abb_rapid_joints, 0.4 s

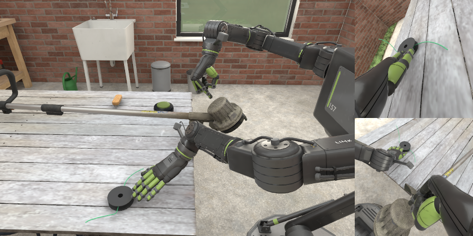R joints 94 56 -78 103 100 -80 41, 451 -183 244, -40 24 -88, 90 29 -33, 0, tips 21 44 81, 18 48 125, 6 44 74, -10 40 66, -22 39 60. L joints 80 5 -105 66 -134 77 -76, 605 33 7, 4 3 -100, -87 -49 -5, 30, tips 55 -104 74, 27 -143 97, 4 -154 102, -18 -145 97, -40 -124 84. Torso joints 336. Camera 538 591 620, 3 -85 -52, -100 -4 0
T_ROB_R: MoveAbsJ [94.2,55.8,-78.0,103.4,100.2,-79.8,40.9], vmax, fine, tool0;
T_ROB_R: g_MoveTo 0.0;
T_ROB_R: Set_thumb [20.9,44.0,80.7];
T_ROB_R: Set_index [17.5,47.9,124.6];
T_ROB_R: Set_middle [5.9,43.7,74.2];
T_ROB_R: Set_ring [-10.2,40.0,65.9];
T_ROB_R: Set_little [-22.3,38.8,60.0];
T_ROB_L: MoveAbsJ [79.9,5.2,-105.4,66.2,-134.2,76.9,-76.1], vmax, fine, tool0;
T_ROB_L: g_MoveTo 29.9;
T_ROB_L: Set_thumb [55.3,-103.8,74.3];
T_ROB_L: Set_index [26.7,-143.5,96.9];
T_ROB_L: Set_middle [4.1,-153.9,101.8];
T_ROB_L: Set_ring [-17.7,-144.8,97.4];
T_ROB_L: Set_little [-40.0,-124.4,83.6];
Set_torso [336.3];

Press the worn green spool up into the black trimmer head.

T_ROB_R: MoveAbsJ [94.2,55.8,-78.0,103.5,100.2,-79.8,40.9], vmax, fine, tool0;
T_ROB_R: Set_thumb [21.3,44.5,81.1];
T_ROB_R: Set_index [17.5,48.2,124.8];
T_ROB_R: Set_middle [5.7,43.8,74.1];
T_ROB_R: Set_ring [-10.2,40.0,65.8];
T_ROB_R: Set_little [-22.3,38.8,59.9];
T_ROB_L: MoveAbsJ [80.6,7.1,-105.8,68.1,-134.4,74.6,-78.7], vmax, fine, tool0;
T_ROB_L: g_MoveTo 30.0;
T_ROB_L: Set_thumb [56.1,-104.2,74.5];
T_ROB_L: Set_index [26.7,-143.3,97.0];
T_ROB_L: Set_middle [4.1,-153.4,101.8];
T_ROB_L: Set_ring [-17.7,-145.0,97.2];
T_ROB_L: Set_little [-40.0,-124.7,83.6];
